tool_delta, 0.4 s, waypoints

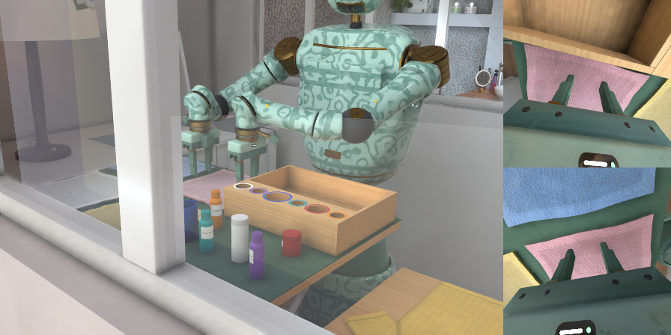R -149 475 1508, 0 100 0, 69 0 73, 48. L -9 469 1385, 0 100 1, -66 1 -75, 48. Base. Camera 517, 0 30 95, 100 -1 0

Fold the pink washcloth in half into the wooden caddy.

R500501502500500497497 L499501509500500501497 B500500500
